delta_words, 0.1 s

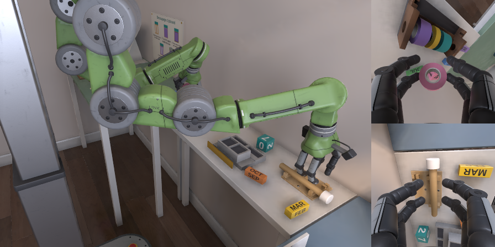R 370 493 599, 18 98 10, -85 21 -48, 31, tips 18 -24 146, 18 23 146, -18 23 146, -18 -23 146. L 5 470 1135, -15 84 51, -81 -41 43, 45, tips 18 31 147, 18 -30 147, -18 -31 147, -18 31 147. Base. Camera 586, 0 49 87, 100 -1 0

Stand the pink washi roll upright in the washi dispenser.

R right 0 open 1t500500500i500500500m500500500r500500500 L left 9 down 1 away 7 ccw 8 tipright 4t500500500i500500500m500514497r500486497 B500500500
